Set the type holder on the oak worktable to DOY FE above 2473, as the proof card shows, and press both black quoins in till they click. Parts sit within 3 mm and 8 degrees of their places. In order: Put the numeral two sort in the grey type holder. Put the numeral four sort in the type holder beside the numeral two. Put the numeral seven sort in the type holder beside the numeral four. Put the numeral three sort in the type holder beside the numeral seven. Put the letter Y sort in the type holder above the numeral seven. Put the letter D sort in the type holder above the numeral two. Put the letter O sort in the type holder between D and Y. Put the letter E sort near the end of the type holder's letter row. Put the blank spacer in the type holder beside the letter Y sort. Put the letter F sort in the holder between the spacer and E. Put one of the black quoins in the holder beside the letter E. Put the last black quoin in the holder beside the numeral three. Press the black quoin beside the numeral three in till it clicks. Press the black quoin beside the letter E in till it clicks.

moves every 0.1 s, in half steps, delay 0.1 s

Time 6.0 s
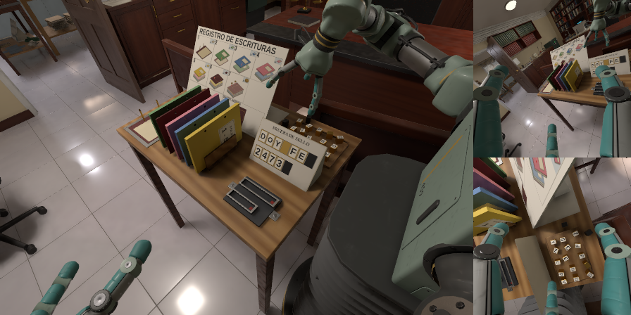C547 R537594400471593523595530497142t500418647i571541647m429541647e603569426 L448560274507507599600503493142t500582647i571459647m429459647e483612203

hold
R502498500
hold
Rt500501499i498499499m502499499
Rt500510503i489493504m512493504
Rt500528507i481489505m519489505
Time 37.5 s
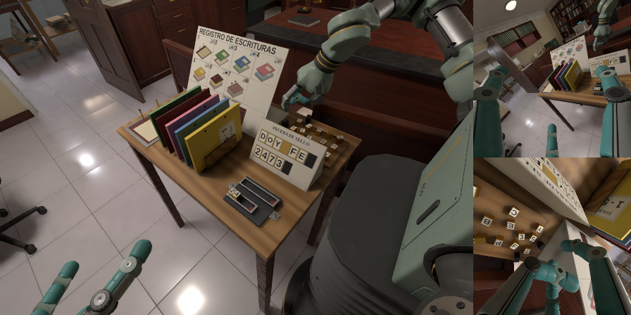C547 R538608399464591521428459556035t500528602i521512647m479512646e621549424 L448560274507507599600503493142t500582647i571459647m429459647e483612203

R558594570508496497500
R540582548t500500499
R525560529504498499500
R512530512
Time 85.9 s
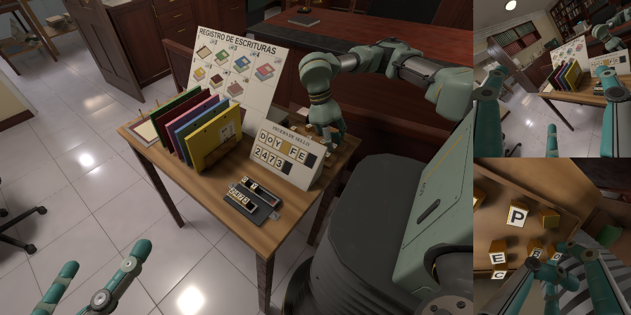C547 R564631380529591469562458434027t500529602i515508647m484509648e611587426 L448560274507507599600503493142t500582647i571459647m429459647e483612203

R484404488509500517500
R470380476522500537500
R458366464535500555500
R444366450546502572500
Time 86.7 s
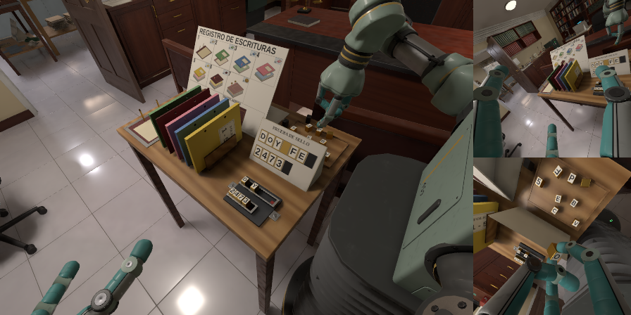C547 R542594366470595508567527431027t500529602i515509647m484509648e588561421 L448560274507507599600503493142t500582647i571459647m429459647e483612203

R369502425501496504500
R368540436480494473500
R373566449464494451500e394576446
R387586465454492438500
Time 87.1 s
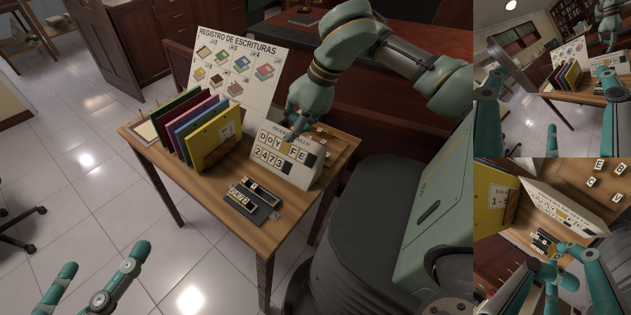C547 R519598354478598501571517431027t500529602i515509647m484509648e566562411 L448560274507507599600503493142t500582647i571459647m429459647e483612203

R401594477450492437500
R413600485453492443500
R418608491456494452500
R432602494468494467500
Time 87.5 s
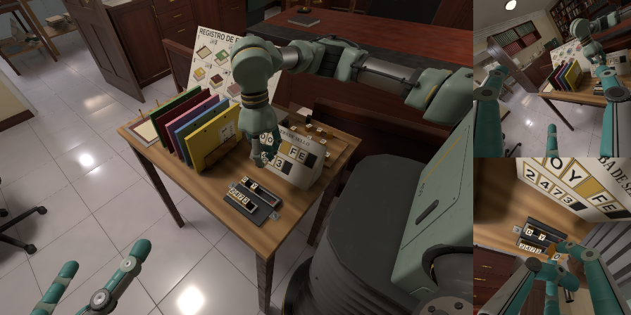C547 R503615349514595474571472436027t500529602i515509647m484509648e553576401 L448560274507507599600503493142t500582647i571459647m429459647e483612203

R451580500481496481500
R474548502491498493500
R490522504
hold
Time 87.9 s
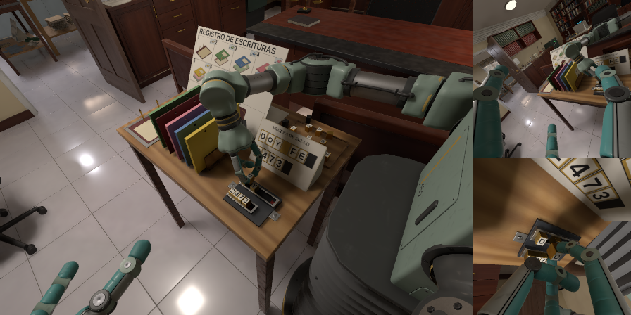C547 R497626349523591466569460440027t500529602i515509647m484509648e548581395 L448560274507507599600503493142t500582647i571459647m429459647e483612203

hold
hold
hold
R504504501498502502500
R505512503497502505500
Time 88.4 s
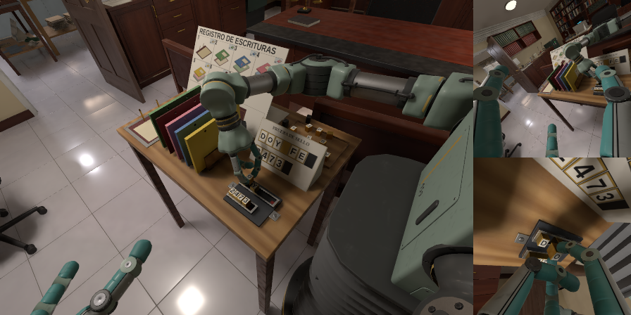C547 R496627349522591465570460440027t500529602i515509647m484509648e549582395 L448560274507507599600503493142t500582647i571459647m429459647e483612203

R507516503495502507500
R505516503495500507500
R504512501495500505500
R504510501
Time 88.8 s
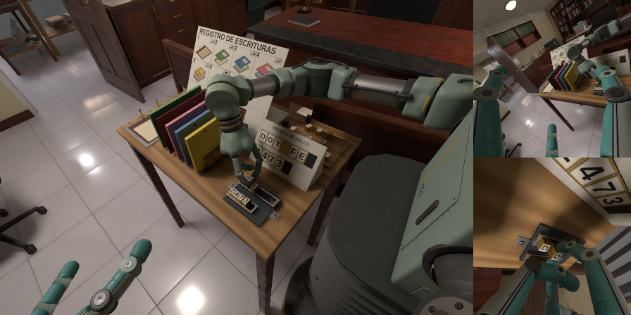C547 R497630350519591463571461441027t500529602i515509647m484509648e551586397 L448560274507507599600503493142t500582647i571459647m429459647e483612203

R504504501
R504504501502500500500
R502504500505500495500
R500506498513500490500
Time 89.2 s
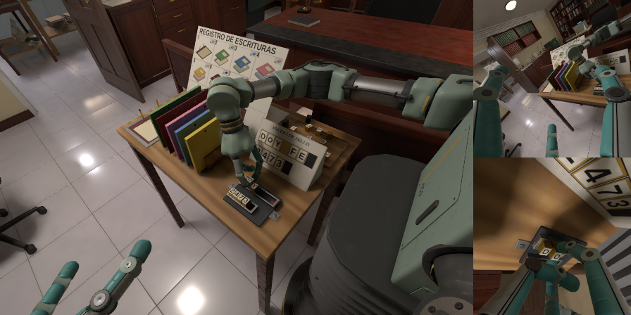C547 R497631350519591463570461441027t500529602i515509647m484509648e551586397 L448560274507507599600503493142t500582647i571459647m429459647e483612203

R496508499516500485500
R495508497520500483500
R498506498514500488500
hold
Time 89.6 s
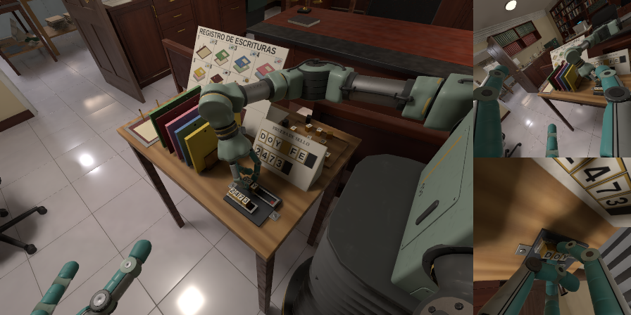C547 R496633349528592472567460437027t500529602i515509647m484509648e546582392 L448560274507507599600503493142t500582647i571459647m429459647e483612203

hold
hold
hold
Ri504502500m498501500
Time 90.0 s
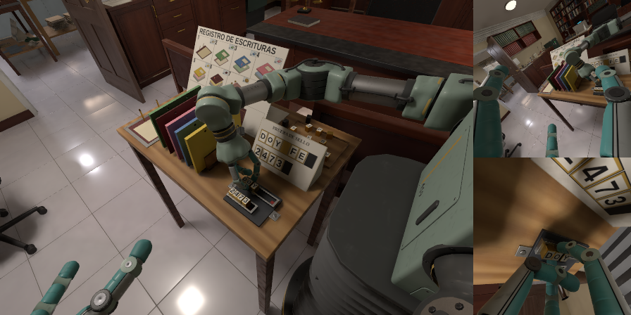C547 R496633350528592473566461436027t500529602i515509647m484509648e545582391 L448560274507507599600503493142t500582647i571459647m429459647e483612203

Ri503502499m496502500
Ri503502500
Ri503502500
Ri502501500m500500499
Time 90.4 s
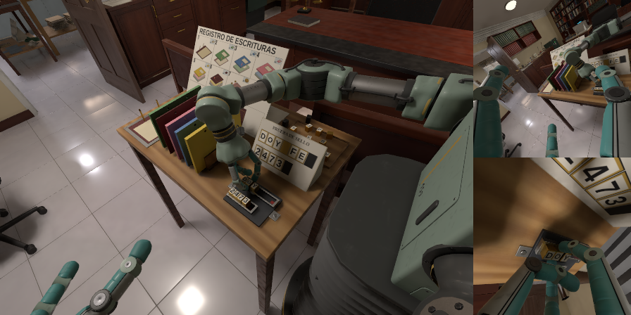C547 R496633350528592473566461436033t500529602i519511647m480511648e545582391 L448560274507507599600503493142t500582647i571459647m429459647e483612203

hold
Rm500500499
hold
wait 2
R504484499
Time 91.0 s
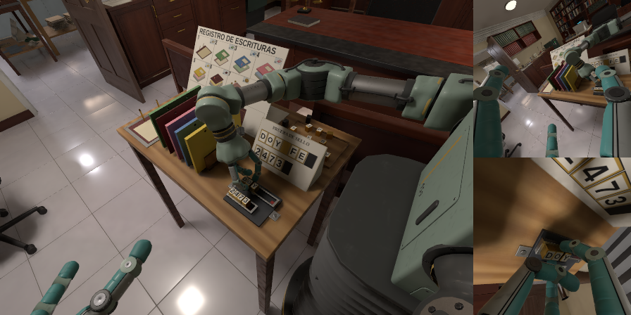C547 R496633350528592473567461436033t500529602i520512647m480511647e545582391 L448560274507507599600503493142t500582647i571459647m429459647e483612203

R506468501502502502500
R520444511511516506500
R536428523522532513500e535472545
R554418536532548525500e559476568 Le498502500
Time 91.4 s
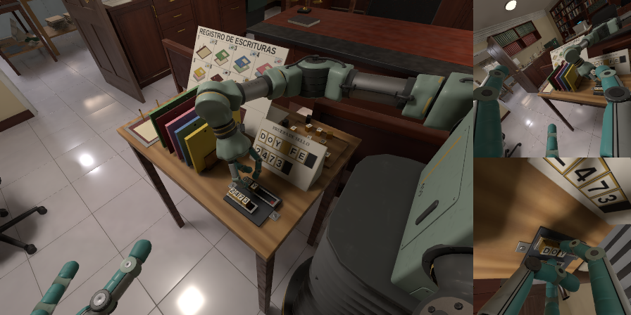C547 R497628350525593475564464432033t500529602i520512647m480511647e548578395 L448560274507507599600503493142t500582647i571459647m429459647e483612203

R563416541538554538500
R570414546541558552500
R578416548538562561500
R588418555533566566500
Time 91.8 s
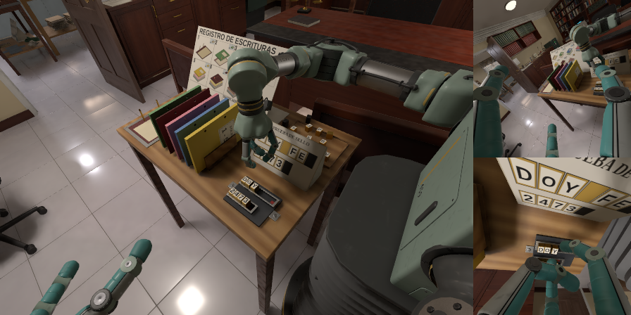C547 R507614358496600493543496410033t500529602i520512647m480511647e562573408 L448560274507507599600503493142t500582647i571459647m429459647e483612203

R595422562520570560500
R602430571505570548500e613470561
R605442579488568528500e620478554
R608462582477568508500e621498550
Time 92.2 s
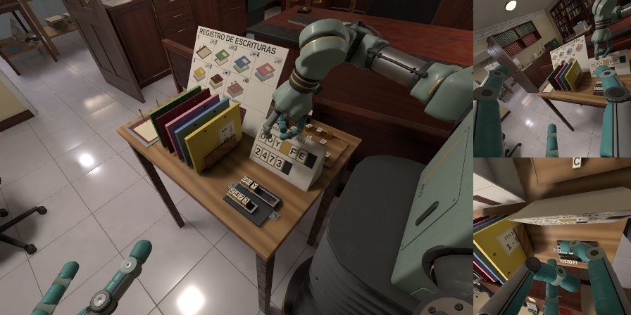C547 R522600370464592513500514401033t500529602i520512647m480511647e582568420 L448560274507507599600503492142t500582647i571459647m429459647e483612203

R608494584470568487500
R602530579467564471500
R586568570471548460500
R570596558477528455500
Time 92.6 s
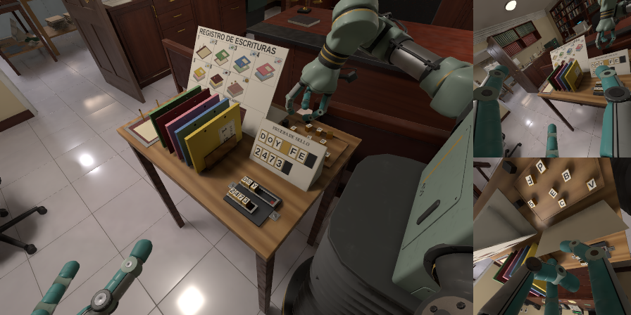C547 R540601384475596509462499407034t500529602i520512647m480511647e600573426 L448560274507507599600503493142t500582647i571459647m429459647e483612203

R554612544484512460500
R539610530489504469500
R525586518495500483500
R513556508499500492500
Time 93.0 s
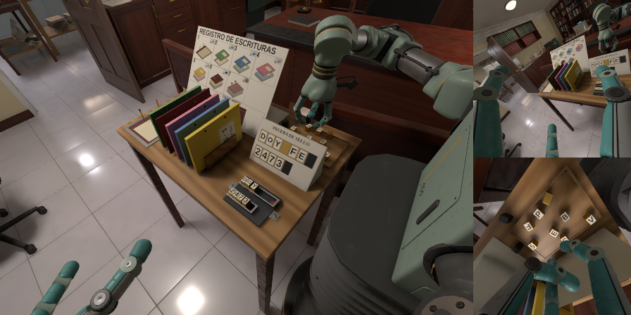C547 R549620391498600500454499411033t500529602i520512647m480511647e608582427 L448560274507507599600503493142t500582647i571459647m429459647e483612203

R507526503
R504510501
R504502499500500500500
R502498500
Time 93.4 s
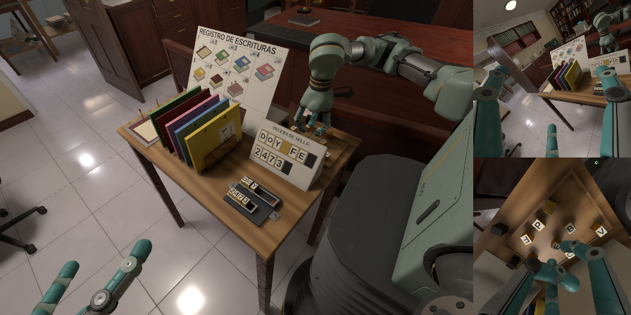C547 R550625392500600500454500411034t500529602i520512647m480511647e609584426 L448560274507507599600503493142t500582647i571459647m429459647e483612203

hold
R502502500
R504518501
R504532501
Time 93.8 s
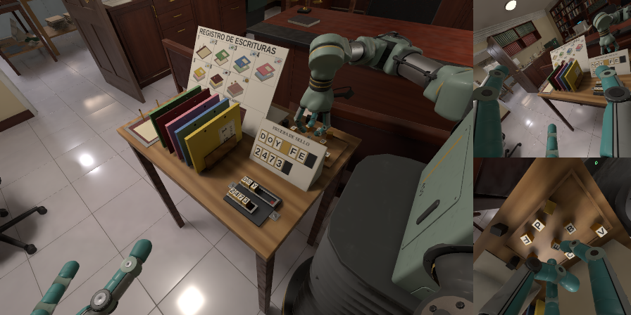C547 R550625392500600500454500411033t500529602i520512647m480511647e609585426 L448560274507507599600503493142t500582647i571459647m429459647e483612203

R504536501
R502530500
R502518500
R502510500
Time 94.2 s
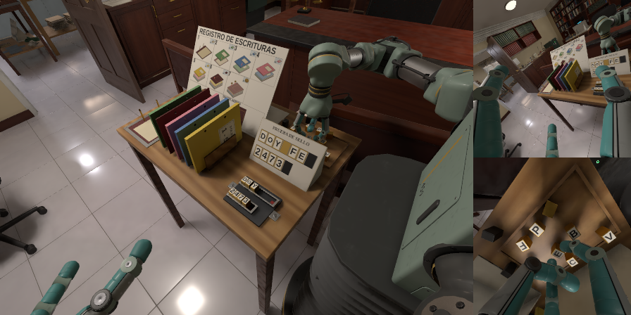C547 R550631392500600500454500411034t500529602i520512647m480511647e610588426 L448560274507507599600503493142t500582647i571459647m429459647e483612203

R502504500
hold
hold
hold
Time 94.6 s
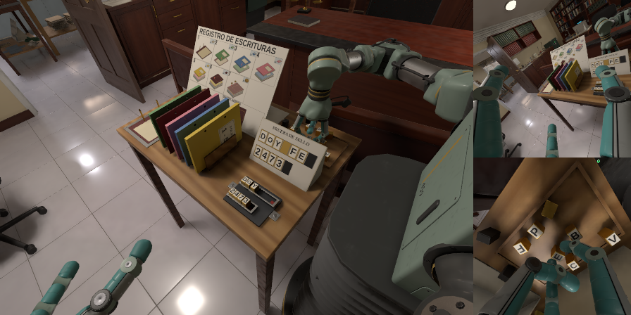C547 R550633392500600500454500411033t500529602i520512647m480511647e610589426 L448560274507507599600503493142t500582647i571459647m429459647e483612203

Ri497498499m503499499
Ri497498500m503499500
hold
Ri497498500m503498500
Ri497498500m503498500
Ri497498500m504498500
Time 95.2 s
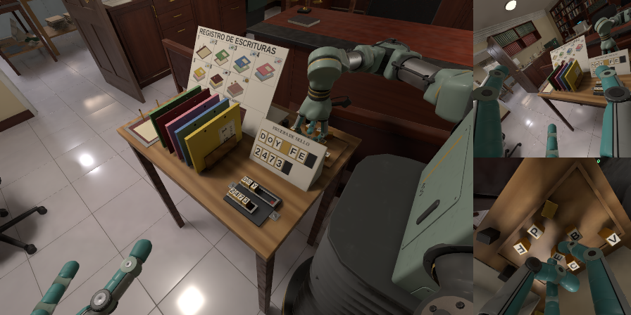C547 R550633392500600500454500411028t500529602i516509647m484509647e610589426 L448560274507507599600503493142t500582647i571459647m429459647e483612203

Ri497498500m504498500
Ri496498499
Ri496498500m505498499
Rm506498498
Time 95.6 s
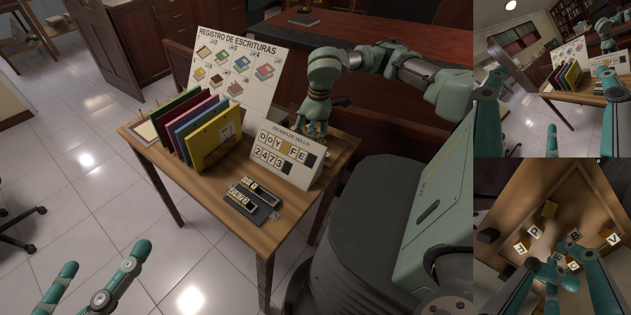C547 R550632392500600500454500411025t500529602i514508647m485508648e610589426 L448560274507507599600503493142t500582647i571459647m429459647e483612203

Ri495499499m507498497
Ri493498498m508498497
Ri492499497
R504496501m509499497
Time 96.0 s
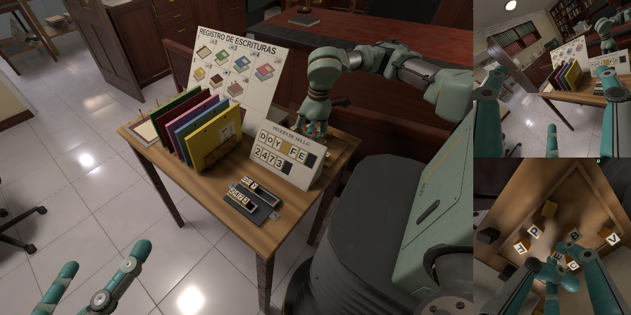C547 R550632392500600500454500411024t500529602i514507648m486507648e610589426 L448560274507507599600503493142t500582647i571459647m429459647e483612203

R504480501
R502458500
R497430492501502504500
R494410485502504510500
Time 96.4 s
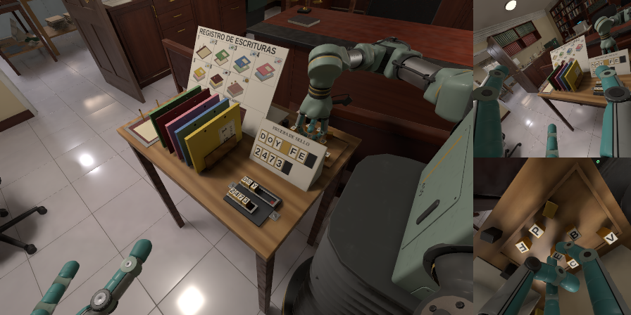C547 R550629392500600500454500411024t500529602i514507648m486507648e609585426 L448560274507507599600503493142t500582647i571459647m429459647e483612203

R486388474505508521500
R480376461507510531500
R469374444510512541500
R458386428513512545500e431438489
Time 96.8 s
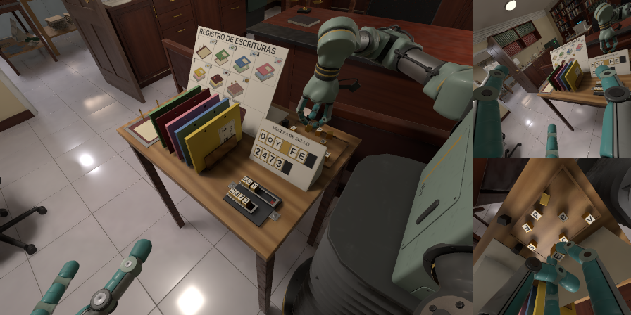C547 R547610388487599504450497413024t500529602i514507648m486507648e604576426 L448560274507507599600503493142t500582647i571459647m429459647e483612203

R444412412512512541500e404440479
R433440397509512533500e381438464
R426476388501510518500e362460449
R421508387494510503500e356480434
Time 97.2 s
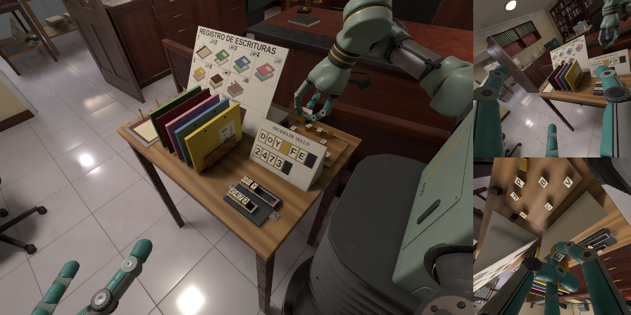C547 R536595372465593513445491417024t500529602i514507648m486507648e585565421 L448560274507507599600503493142t500582647i571459647m429459647e483612203

R422538391488510486500e359516429
R427560398482510475500
R432580405476510465500
R438594415474510464500
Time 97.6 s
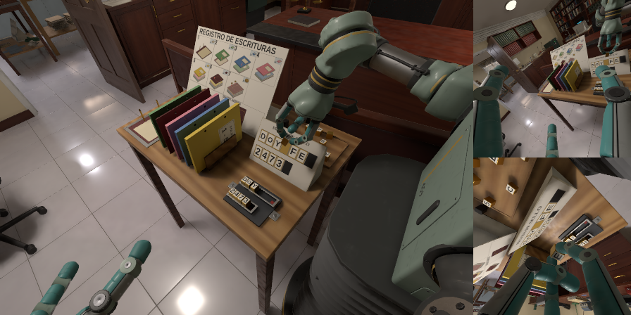C547 R522602353474596508439490421024t500529602i514507648m486507648e562570408 L448560274507507599600503493142t500582647i571459647m429459647e483612203

R448602427477510467500
R458600440482510476500
R471582458488508486500
R484558474
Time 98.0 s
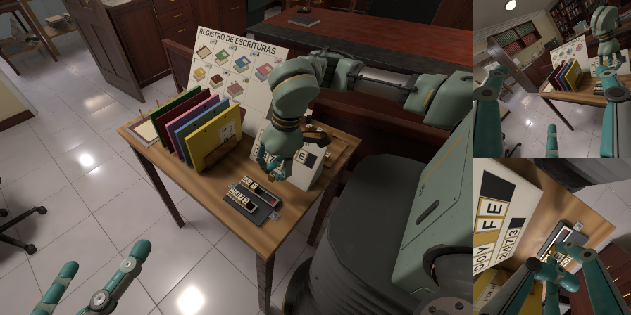C547 R514620340493600496433493426024t500529602i514507648m486507648e552585398 L448560274507507599600503493142t500582647i571459647m429459647e483612203

R494530489
hold
hold
hold
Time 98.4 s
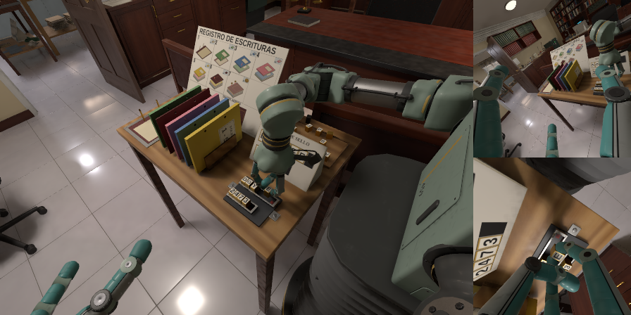C547 R512626338495600494432492427024t500529602i514507648m486507648e551589397 L448560274507507599600503493142t500582647i571459647m429459647e483612203

hold
hold
hold
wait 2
R503504504496500501500
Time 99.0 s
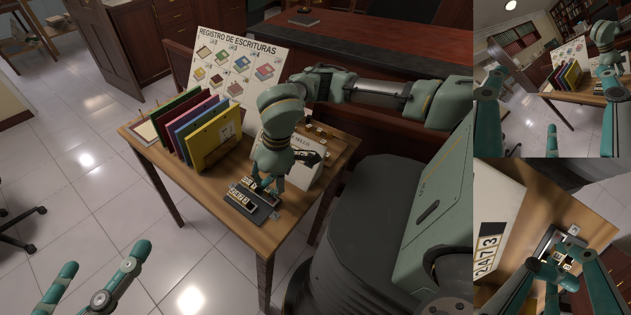C547 R512626338495600494432492427024t500529602i514507648m486507648e551589397 L448560274507507599600503493142t500582647i571459647m429459647e483612203

R503510506492500503500
R505516505490500504500
R507516503493500505500
R504514501495500505500
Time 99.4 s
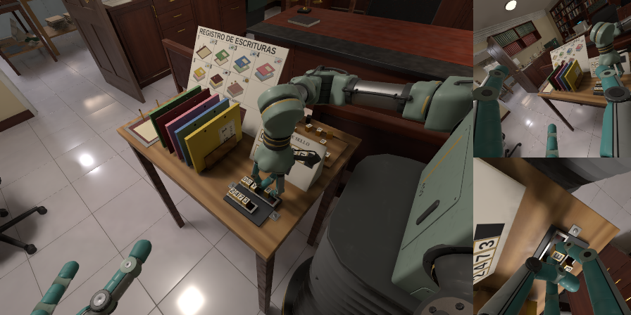C547 R512628339493599490432488428024t500529602i514507648m486507648e554593399 L448560274507507599600503493142t500582647i571459647m429459647e483612203

R502510502
R504506501
hold
R504504499505500495500
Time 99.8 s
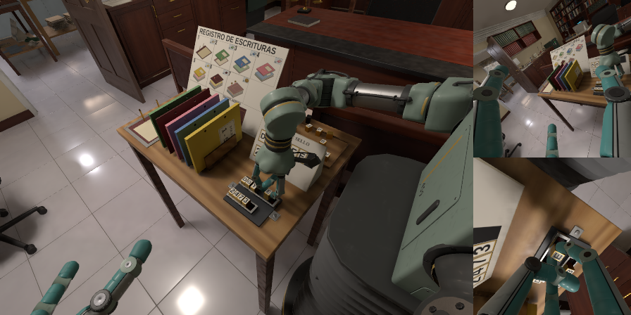C547 R512630339492599488432486428024t500529602i514507648m486507648e555595400 L448560274507507599600503493142t500582647i571459647m429459647e483612203

R500504498511500490500
R497506494518500483500
R495506493520500483500
R497504494514500488500
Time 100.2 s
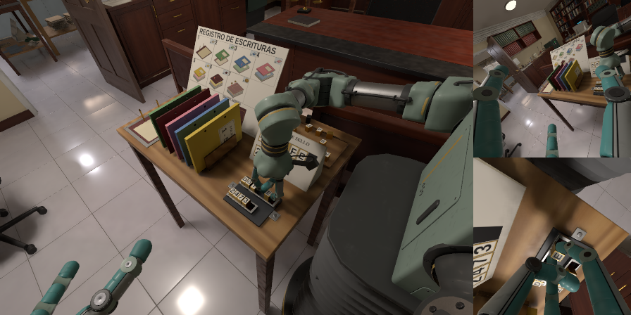C547 R512632338500600497431497427024t500529602i514507648m486508648e551591396 L448560274507507599600503493142t500582647i571459647m429459647e483612203

hold
hold
hold
hold
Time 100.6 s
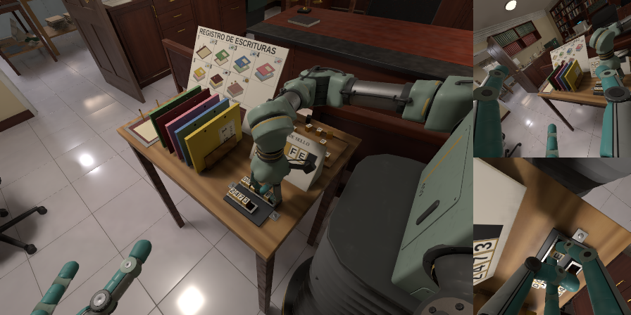C547 R512632338502600500431501427024t500529602i514507648m487507648e549589394 L448560274507507599600503493142t500582647i571459647m429459647e483612203

Ri503502500m497502500
hold
Ri503502500
Ri503502499m497502499
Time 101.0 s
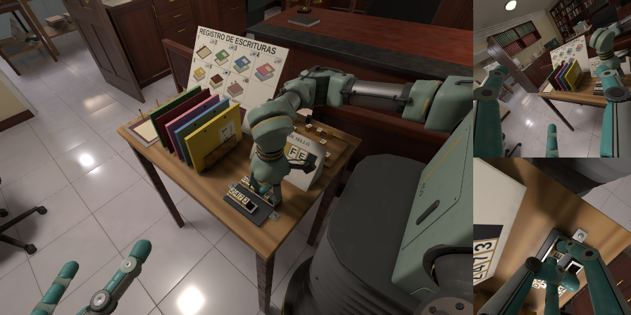C547 R511632338502600500431501427028t500529602i517509648m484509648e549589394 L448560274507507599600503493142t500582647i571459647m429459647e483612203

Rm497502499
Ri502502499
Rm498501500
hold
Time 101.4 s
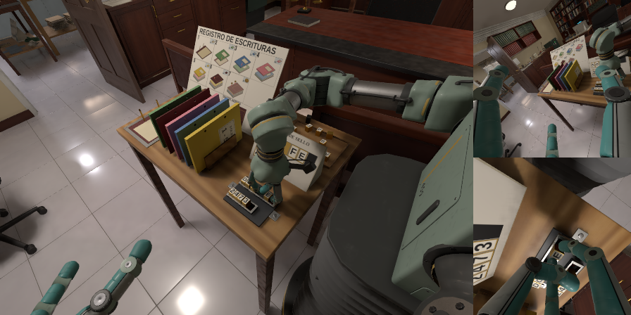C547 R511632338502600500431501427032t500529602i519511647m481511647e549589394 L448560274507507599600503493142t500582647i571459647m429459647e483612203

Rm499501500
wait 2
R504484499
R507468503
R516442514
R531422530503500504500
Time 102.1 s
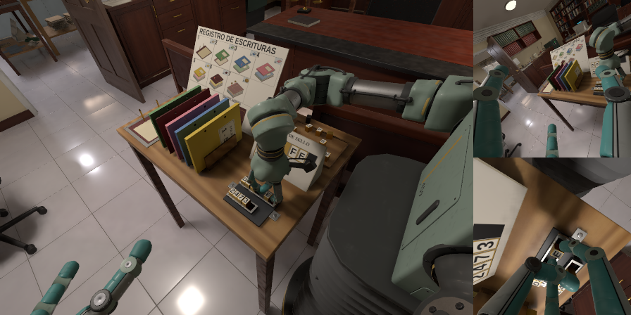C547 R512629338502600500431501427033t500529602i519511647m480512647e549586395 L448560274507507599600503493142t500582647i571459647m429459647e483612203

R550404549504500510500
R569396564506498515500
R583398578507494521500
R593408587510488523500
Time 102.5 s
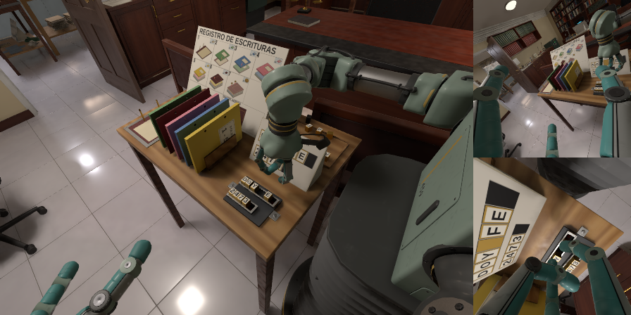C547 R520613347496600502432499427033t500529602i519511647m480512647e558574405 L448560274507507599600503493142t500582647i571459647m429459647e483612203

R598422594509484521500
R603436599510480515500
R606456605507480505500
R608474607504478497500e660494564
